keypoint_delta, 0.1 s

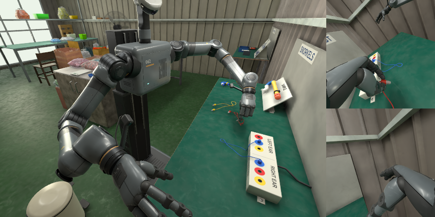R 22 316 180, 85 52 -3, 16 -32 -93, 96, tips 17 -13 122, 29 106 123, 6 107 125, -18 107 121. L 424 465 678, -7 98 -19, 29 21 93, 0, tips 16 -35 123, 25 -59 125, 6 -44 68, -13 -42 60. Base. Camera 559, 0 51 86, 100 0 0

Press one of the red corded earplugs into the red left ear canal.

R500501500t500500500 L475492486524497475521494476t501495499i500504499m500500500r500500500 B500500500
